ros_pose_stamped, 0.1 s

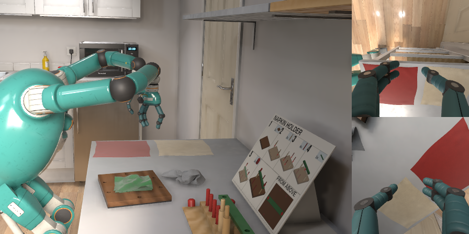R 521 -105 146, 1 -1 -100, -70 71 -1, 52, tips 0 -36 145, 12 34 147, -12 34 147. L 491 197 144, 0 1 -100, 100 -3 0, 46, tips 0 32 145, 12 -31 147, -12 -31 147. Base. Camera 304 -1777 559, 19 96 -22, 98 -18 3
right_pose: {position: {x: 0.5209, y: -0.1049, z: 0.1462}, orientation: {x: -0.379, y: 0.926, z: -0.004, w: 0.003}}
right_gripper: {position: 0.0522}
right_thumb: {thumb_x: 0.0000, thumb_y: -0.0356, thumb_z: 0.1453}
right_index: {index_x: 0.0115, index_y: 0.0339, index_z: 0.1465}
right_middle: {middle_x: -0.0115, middle_y: 0.0335, middle_z: 0.1468}
left_pose: {position: {x: 0.4908, y: 0.1965, z: 0.1439}, orientation: {x: -0.719, y: -0.695, z: -0.002, w: 0.002}}
left_gripper: {position: 0.0460}
left_thumb: {thumb_x: 0.0000, thumb_y: 0.0321, thumb_z: 0.1453}
left_index: {index_x: 0.0115, index_y: -0.0307, index_z: 0.1469}
left_middle: {middle_x: -0.0115, middle_y: -0.0312, middle_z: 0.1471}
base: {forward: 0.0000, left: 0.0000, turn_left: 0.000}

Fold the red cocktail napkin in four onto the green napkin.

right_pose: {position: {x: 0.5208, y: -0.1057, z: 0.1462}, orientation: {x: -0.379, y: 0.926, z: -0.003, w: 0.003}}
right_gripper: {position: 0.0524}
right_thumb: {thumb_x: 0.0000, thumb_y: -0.0355, thumb_z: 0.1451}
right_index: {index_x: 0.0115, index_y: 0.0343, index_z: 0.1466}
right_middle: {middle_x: -0.0115, middle_y: 0.0341, middle_z: 0.1461}
left_pose: {position: {x: 0.4910, y: 0.1959, z: 0.1438}, orientation: {x: -0.719, y: -0.695, z: -0.003, w: 0.002}}
left_gripper: {position: 0.0459}
left_thumb: {thumb_x: 0.0000, thumb_y: 0.0324, thumb_z: 0.1456}
left_index: {index_x: 0.0115, index_y: -0.0308, index_z: 0.1469}
left_middle: {middle_x: -0.0115, middle_y: -0.0313, middle_z: 0.1470}
base: {forward: 0.0000, left: 0.0139, turn_left: 0.000}
